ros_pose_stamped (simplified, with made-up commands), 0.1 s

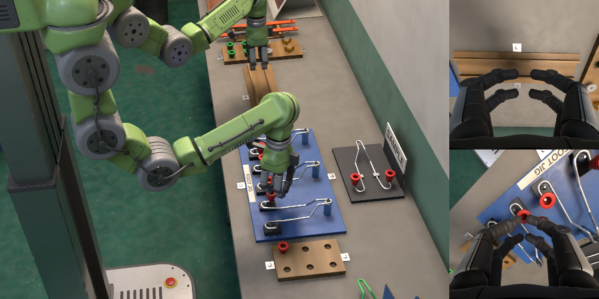R 470 -107 80, 0 0 -100, 58 81 0, 5, tips 18 -11 146, 18 11 146, -18 9 146, -18 -9 146. L 498 429 108, 0 0 -100, 1 100 0, 16, tips 19 16 130, 18 -16 131, -18 -16 131, -18 16 131. Base. Camera 261 -1222 1179, 5 76 -65, 99 -11 -4
right_pose: {position: {x: 0.4699, y: -0.1071, z: 0.0800}, orientation: {x: -0.305, y: -0.952, z: 0.001, w: 0.002}}
right_gripper: {position: 0.0054}
right_thumb: {thumb_x: 0.0181, thumb_y: -0.0106, thumb_z: 0.1460}
right_index: {index_x: 0.0184, index_y: 0.0108, index_z: 0.1462}
right_middle: {middle_x: -0.0184, middle_y: 0.0090, middle_z: 0.1462}
right_ring: {ring_x: -0.0184, ring_y: -0.0086, ring_z: 0.1462}
left_pose: {position: {x: 0.4978, y: 0.4292, z: 0.1082}, orientation: {x: -0.005, y: -1.000, z: 0.000, w: 0.001}}
left_gripper: {position: 0.0159}
left_thumb: {thumb_x: 0.0187, thumb_y: 0.0160, thumb_z: 0.1305}
left_index: {index_x: 0.0184, index_y: -0.0159, index_z: 0.1310}
left_middle: {middle_x: -0.0184, middle_y: -0.0164, middle_z: 0.1307}
left_ring: {ring_x: -0.0184, ring_y: 0.0158, ring_z: 0.1307}
base: {forward: 0.0000, left: 0.0000, turn_left: 0.000}

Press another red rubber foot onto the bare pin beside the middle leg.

right_pose: {position: {x: 0.4697, y: -0.1071, z: 0.0748}, orientation: {x: -0.305, y: -0.952, z: 0.000, w: 0.002}}
right_gripper: {position: 0.0006}
right_thumb: {thumb_x: 0.0181, thumb_y: -0.0077, thumb_z: 0.1450}
right_index: {index_x: 0.0184, index_y: 0.0066, index_z: 0.1446}
right_middle: {middle_x: -0.0184, middle_y: 0.0049, middle_z: 0.1446}
right_ring: {ring_x: -0.0184, ring_y: -0.0043, ring_z: 0.1445}
left_pose: {position: {x: 0.4979, y: 0.4291, z: 0.1082}, orientation: {x: -0.005, y: -1.000, z: 0.000, w: 0.001}}
left_thumb: {thumb_x: 0.0187, thumb_y: 0.0165, thumb_z: 0.1304}
left_index: {index_x: 0.0184, index_y: -0.0156, index_z: 0.1308}
left_middle: {middle_x: -0.0184, middle_y: -0.0162, middle_z: 0.1305}
left_ring: {ring_x: -0.0184, ring_y: 0.0161, ring_z: 0.1309}
